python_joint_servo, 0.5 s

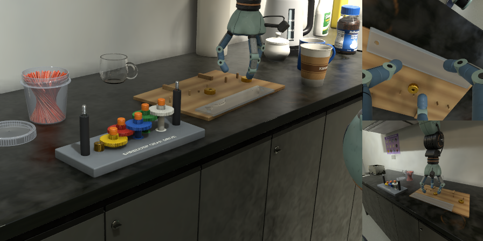R joints -1 22 120 1 30 -93, 399 8 92, 0 1 -100, -5 100 1, 73, tips 0 -44 147, 38 22 146, -39 22 147. Torso joints 274. Base. Camera -505 1048 447, 69 -64 -34, -67 -74 3
arm.servo_j([-0.013, 0.385, 2.099, 0.016, 0.516, -1.622])
arm.gripper.move(0.073)
arm.move_thumb(0.000, -0.044, 0.147)
arm.move_index(0.038, 0.022, 0.146)
arm.move_middle(-0.039, 0.022, 0.147)
torso.move(0.274)
base.move(0.000, 0.000, 0.000)

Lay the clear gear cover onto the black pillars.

arm.servo_j([0.177, 0.504, 2.018, 0.056, 0.478, -1.947])
arm.move_index(0.039, 0.022, 0.146)
